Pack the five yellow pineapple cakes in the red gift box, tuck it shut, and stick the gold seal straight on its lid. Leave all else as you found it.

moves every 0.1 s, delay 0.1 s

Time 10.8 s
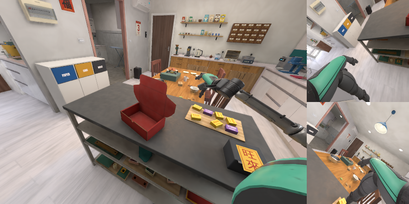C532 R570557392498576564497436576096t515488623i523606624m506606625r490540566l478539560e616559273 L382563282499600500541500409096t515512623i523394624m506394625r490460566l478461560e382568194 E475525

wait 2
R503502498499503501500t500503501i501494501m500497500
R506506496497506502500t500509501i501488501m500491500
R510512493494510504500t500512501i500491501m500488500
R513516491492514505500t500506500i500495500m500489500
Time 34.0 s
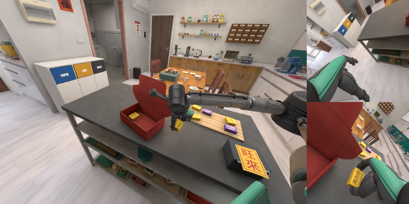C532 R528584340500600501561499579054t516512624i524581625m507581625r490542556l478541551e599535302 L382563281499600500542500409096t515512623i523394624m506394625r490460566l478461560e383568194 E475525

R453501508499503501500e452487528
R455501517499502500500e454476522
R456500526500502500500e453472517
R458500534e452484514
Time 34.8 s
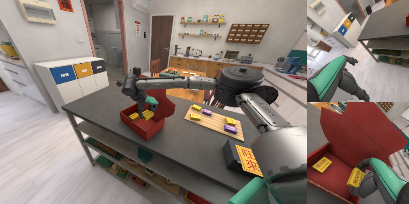C532 R494585358500600499566501575054t516512624i524581625m506582626r490543556l478542551e560526320 L382563282499600500542500409096t515512623i523394624m506394625r490460566l478461560e383568194 E475525

R475509532
R486510522501500500500
R495506511
R500502503
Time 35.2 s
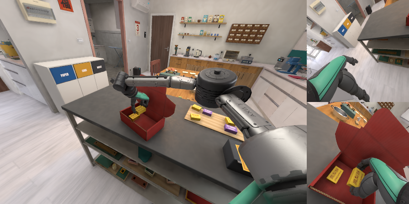C532 R483588372500600500567500574054t516512624i524581625m506582626r490543556l478542551e545528320 L382563281499600500542500409096t515512623i523394624m506394625r490460566l478461560e383568194 E475525

hold
hold
hold
R502508499
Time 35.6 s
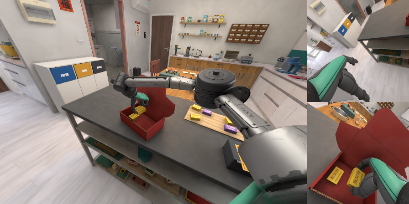C532 R483588372500600500567500575054t516512624i524581625m506582626r490543556l478542551e545529321 L382563282499600500542501409096t515512623i523394624m506394625r490460566l478461560e383568194 E475525

R503517498500499500500
R503526497
R501530498t499512499m501495499
R501532499e496513501
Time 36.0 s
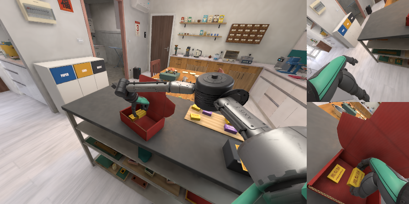C532 R483596371500600500566500575054t516512624i524581625m506582626r490543556l478542551e545532321 L382563282499600500542500409096t515512623i523394624m506394625r490460566l478461560e383568194 E475525

R500531500e496511500
R500525500
R500519500
R500512500
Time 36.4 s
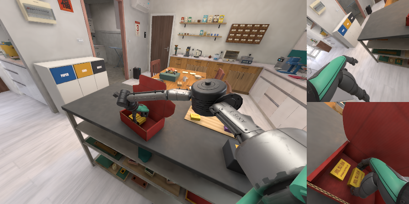C532 R484607371500600500566500575054t514512624i524581625m507582625r490543556l478542551e544537321 L382563282499600500542500409096t515512623i523394624m506394625r490460566l478461560e383568194 E475525

R500508499t502512499
R500503500
hold
hold
hold
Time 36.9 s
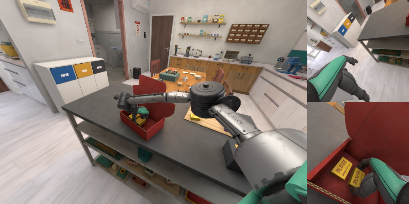C532 R483610372500600500566500575056t514511624i524582626m507583626r490543556l478542551e543539321 L382563282499600500542501409096t515512623i523394624m506394625r490460566l478461560e383568194 E475525

Rt501506500i499497500m500498500
Rt500501500i500500501m500500501
Rt500499500i500501500m500501500
Rt500498500i500501500m500502500
Rt500498500i500502499m500502499
Rt500498500i500503500m500503500
Rt501492500i500508500m500508500r500500503l500499503
Ri500508500r500499504
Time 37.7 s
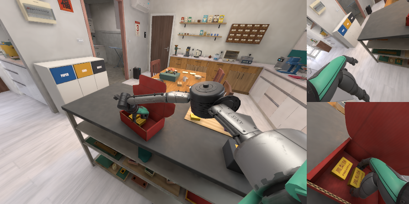C532 R484611372500600500566500575061t514509624i524584625m507585625r490543556l478542551e543539321 L382563282499600500542500409096t515512623i523394624m506394625r490460566l478461560e383568194 E475525

Rm499505500r500498507l501498506
Ri500502500
Rr500500504l500500503
Rr500500502l500500502
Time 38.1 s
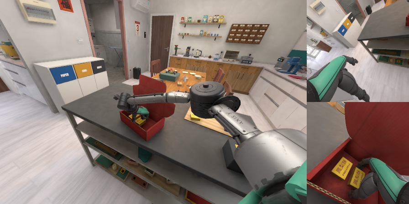C532 R483611372500600500566500575075t515502624i524592625m506592626r490541563l479539557e543539321 L382563282499600500542500409096t515512623i523394624m506394625r490460566l478461560e383568194 E475525

R500492499r500500502l500500502
R500479499
R501466498r500500502
R502457496500500501500r500499501e508479500
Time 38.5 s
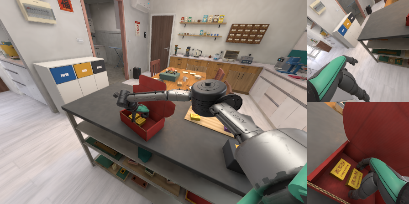C532 R483605371500600500566500575076t515501624i524592625m506592626r490541565l478539559e544537321 L382563282500600500542500409096t515512623i523394624m506394625r490460566l478461560e383568194 E475525

R507457491499502502500e515478499
R515463485498504503500e522483499
R524474476497507505500e533488498
R532484468496510507500e543494496
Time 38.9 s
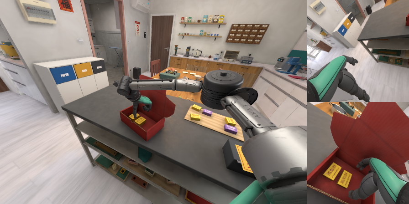C532 R486591368497600499568502573076t515501624i524592625m506592626r490540566l478539559e550530321 L382563282500600500542500409096t515512623i523394624m506394625r490460566l478461560e383568194 E475525

R539492462496512508500e549498493
R542495458496512508500
R543498458495513508500
R543499463495513507500
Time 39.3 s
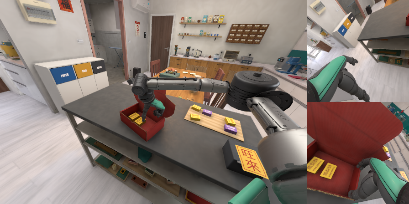C532 R502586351485599496578515561076t515501624i524592625m506592626r490540566l478539559e569528318 L382563282500600500542500409096t515512623i523394624m506394625r490460566l478461560e383568194 E475525

R543499471496514506500
R543498480496514505500
R543498490496514503500
R543498499497513501500
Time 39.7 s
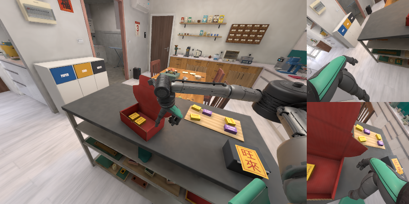C532 R517585341476597495586524546076t515501624i524592625m506592626r490540566l478539559e589531310 L382563282500600500542500409096t515512623i523394624m506394625r490460566l478461560e383568194 E475525

R542497510498513498500
R541497520498514496500e515500488
R540496529498514495500e507498494
R540496537499515494500e502498498
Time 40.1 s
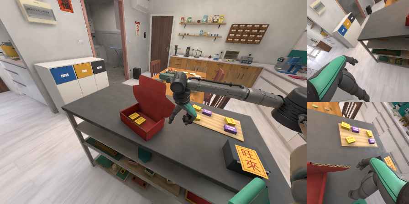C532 R536584346476597497594524526076t515501624i524592625m506592626r490540566l478539559e599533303 L382563282499600500542501409096t515512623i523394624m506394625r490460566l478461560e383568194 E475525

R540496541499514493500
R540496543499514492500
R539496544500514492500
R539496544500514492500
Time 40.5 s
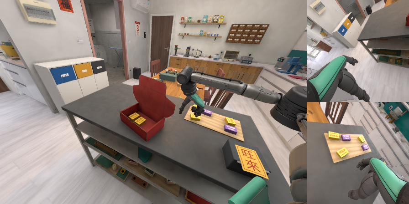C532 R551582360484599498598516509076t515501624i524592625m506592626r490540566l478539559e598533304 L382563282499600500542501409096t515512623i523394624m506394625r490460566l478461560e383568194 E475525

R538497544500514492500
R537499542500513492500e477495515
R532505537500512493500
R526512529501509495500
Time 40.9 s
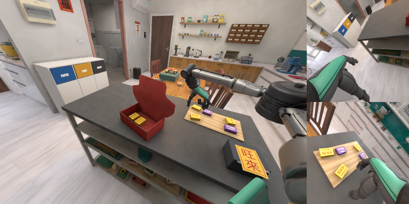C532 R569581380495600499599505487076t515501624i524592625m506592626r490540566l478539559e590532309 L382563282499600500542501409096t515512623i523394624m506394625r490460566l478461560e383568194 E475525

R517523520501506496500
R509532511501503497500
R503534505
R501527501
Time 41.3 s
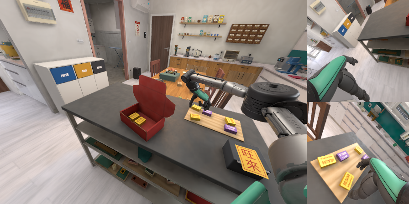C532 R576592387500600499598500479076t515501624i524592625m506592626r490540566l478539559e583534314 L382563282499600500542501409096t515512623i523394624m506394625r490460566l478461560e383568194 E475525

R500516500501500500500
R499507500
hold
hold
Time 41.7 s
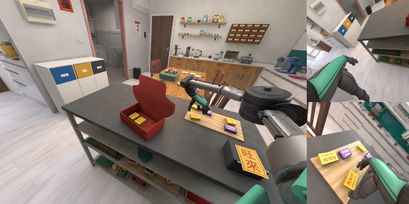C532 R576598387500600500598500479076t515501624i524592625m506592626r490540566l478539559e582537314 L382563282499600500542500409096t515512623i523394624m506394625r490460566l478461560e383568194 E475525

hold
R501505500
R501511499500499500500
R502517499
R502520499500498500500
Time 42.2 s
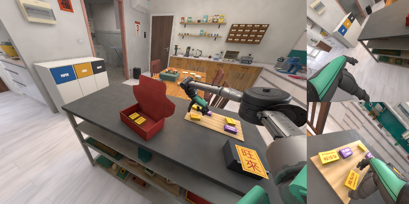C532 R576601387500600500598500480076t515501624i524592625m506592626r490540566l478539559e582538314 L382563282499600500542500409096t515512623i523394624m506394625r490460566l478461560e383568194 E475525

R501520500e498504501
R500517500
R500512500
R500509499
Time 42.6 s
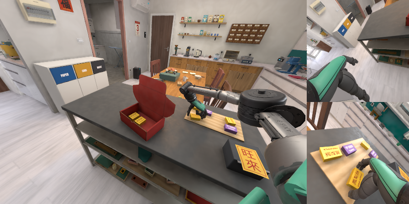C532 R576608387500600500598500481076t515501624i524592625m506592626r490540566l478539559e581540314 L382563281499600500542500409096t515512623i523394624m506394625r490460566l478461560e383568194 E475525

R500505500
hold
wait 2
Rt500506500i500494500m500494500
Rt500512500i500488500m500489500
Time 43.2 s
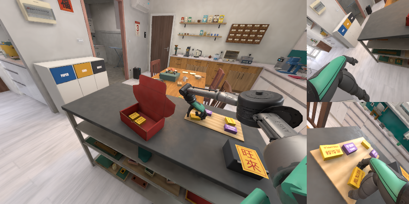C532 R576610387500600500598500481076t515501624i524592625m506592625r490540566l478539559e581541315 L382563282499600500542501409096t515512623i523394624m506394625r490460566l478461560e383568194 E475525

Rt500513500i500488500m500488500
Rt500510500i500495500m500489500
Rt500499500i499500500m500495500
Rt500502500i500498500m500499500
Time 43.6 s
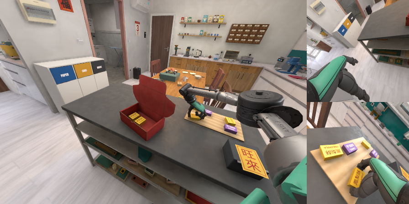C532 R576610387500600500598500481057t515510624i524582625m506582625r490540566l478539559e581541315 L382563282499600500542501409096t515512623i523394624m506394625r490460566l478461560e383568194 E475525

Rt500507500i500496500m500498500r500501498l501500499
Rt500513499i500494500m500496499r500500497l501500497
R500497500r500500497
R500490500t501513499i499493499m500494499r500500497
R501477500m500493499r500500497l501501498
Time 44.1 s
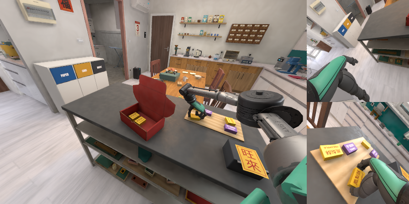C532 R576610387500600500598500481056t515511624i524581626m506582625r490540564l479539557e581541315 L382563282499600500542501409096t515512623i523394624m506394625r490460566l478461560e383568194 E475525

R500463499l501501498
R499458494500499500500m500494499r500500497l500500498
R497461486500497500500l500500498
R496470476500494500500e525487485
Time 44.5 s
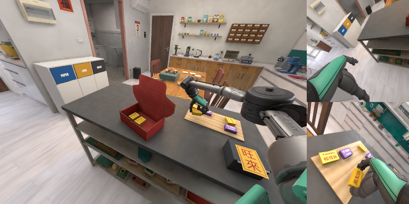C532 R576597386500600500598500482054t515511624i523580625m506581625r490540560l479540554e584537313 L382563281499600500542500409096t515512623i523394624m506394625r490460566l478461560e383568194 E475525

R493479466500492500500r500501498l500501498
R490487456499489500500
R487494449499487500500
R482497448499485500500r500501499l500501499
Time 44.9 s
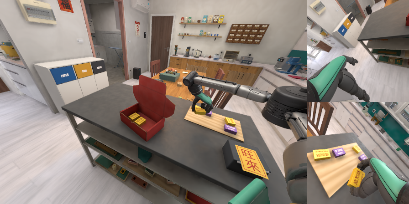C532 R573588374500600501600500493054t515511624i523580625m506581625r490541558l478541552e596534305 L382563282500600500542500409096t515512623i523394624m506394625r490460566l478461560e383568194 E475525

R477498450499485500500
R470498455499484501500e513499487
R464499459499483501500r499501499e505495495
R458499464499483500500e497491504
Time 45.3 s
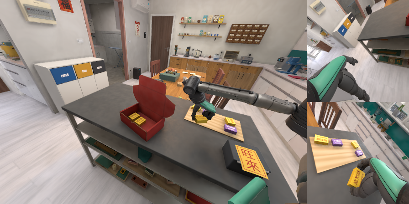C532 R564587354500600501599500514054t515511624i523580625m506581625r490542557l478542551e605535297 L382563282500600500542500409096t515512623i523394624m506394625r490460566l478461560e383568194 E475525

R453499468499482500500e489491513
R448498473499482500500e480489518
R446499478499482500500e474488523
R446498485499483501500e468486525
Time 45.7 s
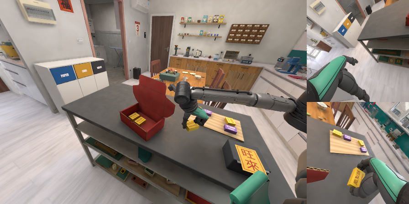C532 R546586340500600501593499538054t515511624i523580625m506581625r490542556l478542551e601531300 L382563282500600500542500409096t515512623i523394624m506394625r490460566l478461560e383568194 E475525

R448499492499484501500e464482523
R450499502499486501500e462479521
R452499512499487500500
R454499522500488500500
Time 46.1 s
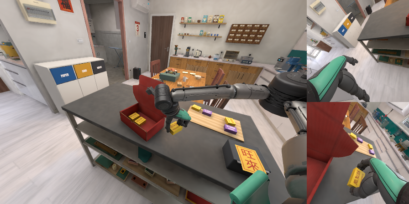C532 R525585337500600500582500557054t515511624i523580625m506581625r490542556l478542551e587524310 L382563282499600500542501409096t515512623i523394624m506394625r490460566l478461560e383568194 E475525

R456499531500489501500
R457500538500490501500e463495512
R458500541500491501500
R464503539501493501500
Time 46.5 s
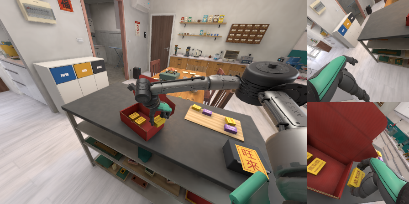C532 R509585346500600499573500568054t515511624i523580625m506581625r490542556l478542551e571521316 L382563281499600500542500409096t515512623i523394624m506394625r490460566l478461560e383568194 E475525

R473508532501495501500
R484510522
hold
R500501503
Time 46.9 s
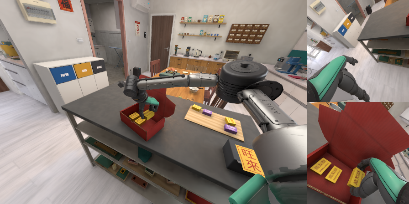C532 R495587361500600499566500575054t515511624i523580625m506581625r490542556l478542551e559523319 L382563281499600500542500409096t515512623i523394624m506394625r490460566l478461560e383568194 E475525

hold
hold
R500500500
R500501501
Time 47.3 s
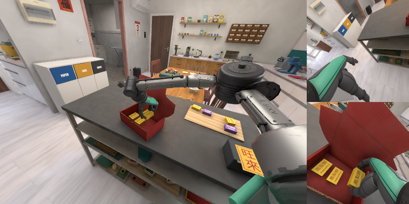C532 R495588362500600500567500575054t515511624i523580625m506581625r490542556l478542551e559523319 L382563282499600500542501409096t515512623i523394624m506394625r490460566l478461560e383568194 E475525

R501508503500501500500
R502516505500502500500
R502525504e496508502
R502530503500501500500e495509502
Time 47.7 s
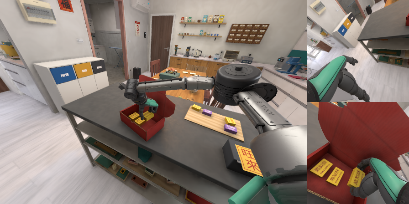C532 R495592363500600500568500573054t515511624i523580625m506581625r490542556l478542551e558525320 L382563282499600500542501409096t515512623i523394624m506394625r490460566l478461560e383568194 E475525

R501532501
R501531500
R500527500
R500520500
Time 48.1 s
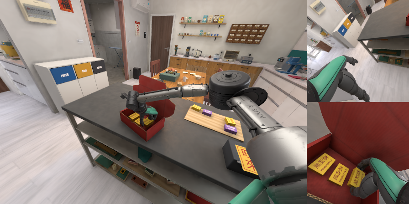C532 R495605364500600500568500573054t515511624i523580625m506581625r490542556l478542551e556530321 L382563282499600500542500409096t515512623i523394624m506394625r490460566l478461560e383568194 E475525

R500513500
R500508499
R500504499
hold
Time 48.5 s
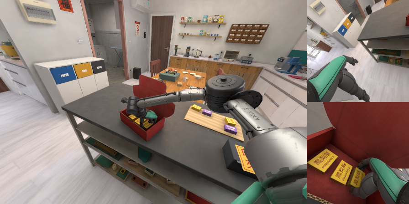C532 R495611363500600500568500573054t515511624i523580625m506581625r490542556l478542551e555533321 L382563282499600500542500409096t515512623i523394624m506394625r490460566l478461560e383568194 E475525

hold
Rt501509499i500495500m500496499
Rt500503500i500498500m500499500
Rt500499500i500501500m500501500
Rt500499500i500501500m500501500
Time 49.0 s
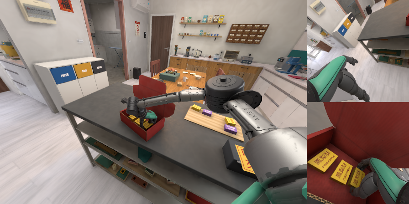C532 R495611363500600500568500573056t515510624i524580625m506581625r490542556l478542551e555533321 L382563282499600500542500409096t515512623i523394624m506394625r490460566l478461560e383568194 E475525

Rt500499500i500502500m500502500
Rt500498500i500502500m500502500
Rt500495500i500506500m500506500r500499501l500499501
Rt500495500i500506500r501497503l500500503
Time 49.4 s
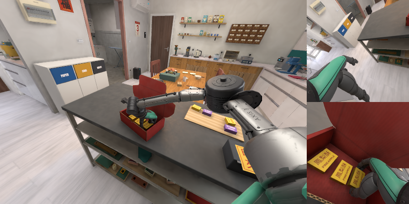C532 R495611363500600500568500573060t515508624i524583625m506583625r490542556l478542551e555533321 L382563282499600500542500409096t515512623i523394624m506394625r490460566l478461560e383568194 E475525

Rt500497500r500499506l501498505
Rr500499505l500499503
Rl501498504
R500499500t500501500r500500502
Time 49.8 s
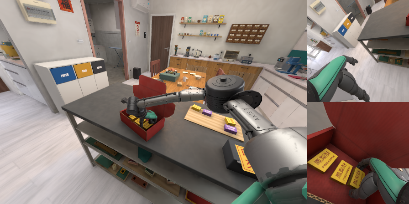C532 R495611364500600500568500573069t515504624i524588625m506588625r490540562l478540556e555533321 L382563282499600500542500409096t515512623i523394624m506394625r490460566l478461560e383568194 E475525

R500496500r500500502l501499503
R500486500r500500502
R500473499r500500502l500500502e505485498
R501461497
R504455494500501500500
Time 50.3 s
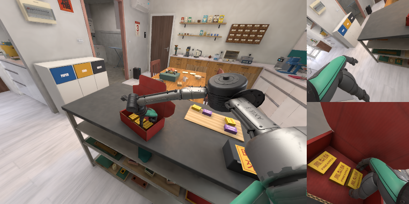C532 R495606363499600500568500573069t515505624i524588625m506588625r490540565l479539559e556530321 L382563282499600500542500409096t515512623i523394624m506394625r490460566l478461560e383568194 E475525

R510459489500503500500
R517467482500504500500
R526478473500505500500e528489493
R534486465499507500500e533492489
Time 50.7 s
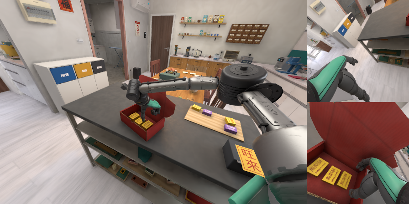C532 R499589359499600500570500571069t515505624i524588625m506588625r490540566l479539560e562524319 L382563282500600500542500409096t515512623i523394624m506394625r490460566l478461560e383568194 E475525

R539493461499508499500e537498489
R542497461499509499500e539502487
R544499467500510499500e539504485
R546500474499512500500e538508483
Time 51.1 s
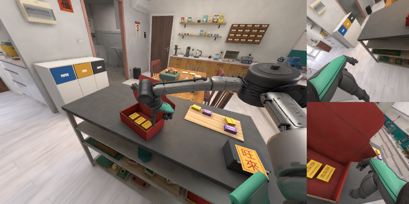C532 R512585346499600500576500565069t515505624i524588625m506588625r490540566l479539560e577522315 L382563282500600500542500409096t515512623i523394624m506394625r490460566l478461560e383568194 E475525

R548500485499514500500e539510480
R550500494499515499500e536511479
R552502505499517499500e534514478
R553501514500518499500e531514477
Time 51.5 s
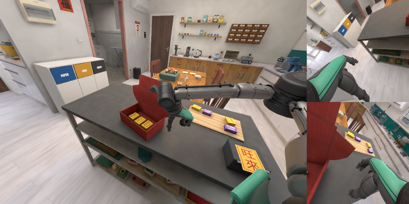C532 R530585337499600500586501551069t515505624i524588625m506588625r490540566l479539560e593526307 L382563282500600500542501409096t515512623i523394624m506394625r490460566l478461560e383568194 E475525

R555503520499519499500e527514478
R555503523499519499500e521512480
R554502526500518500500e517510483
R554503526501517500500
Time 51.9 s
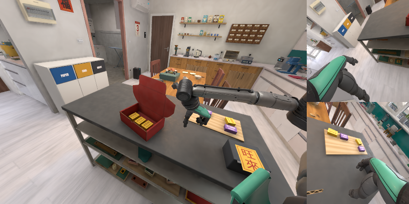C532 R555586345499600499597501524069t515505624i524588625m506588625r490540566l479539560e604531297 L382563282500600500542500409096t515512623i523394624m506394625r490460566l478461560e383568194 E475525

R554503527501516499500
R554503527500515499500
R554503528500513499500
R554504528501512499500
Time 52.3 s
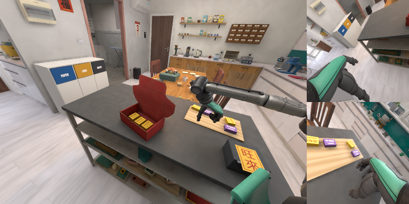C532 R574587354499600499600501504069t515505624i524588625m506588625r490540566l479539560e608535292 L382563282499600500542501409096t515512623i523394624m506394625r490460566l478461560e383568194 E475525

R554504528501511499500
R554504528501510499500
R553504528501509499500e493495510
R552505528501509499500e489494514
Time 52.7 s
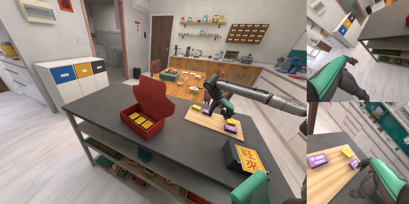C532 R599589367499600499599501485069t515505624i524588625m506588625r490540566l479539560e608536293 L382563282499600500542501409096t515512623i523394624m506394625r490460566l478461560e383568194 E475525

R550507525501508500500e487494516
R547511521501507499500
R543514515501504499500
R538518510501502499500
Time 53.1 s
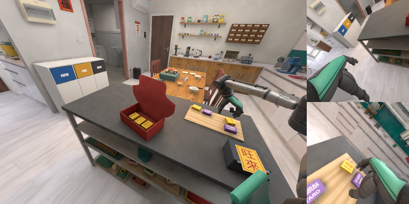C532 R620592376499600499596501474069t515505624i524588625m506588625r490540566l479539560e603534298 L382563282499600500542501409096t515512623i523394624m506394625r490460566l478461560e383568194 E475525

R528517506
R518512505
R508506503
hold
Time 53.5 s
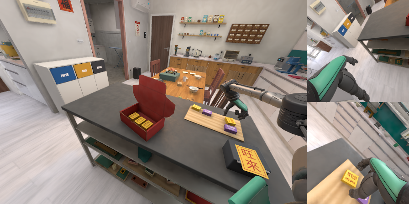C532 R631598379499600499596501472069t515505624i524588625m506588625r490540566l479539560e600536302 L382563282499600500542501409096t515512623i523394624m506394625r490460566l478461560e382568194 E475525

hold
hold
R501505500t500503500i500497500m500497500
R501510500500499500500i500498500m500499500
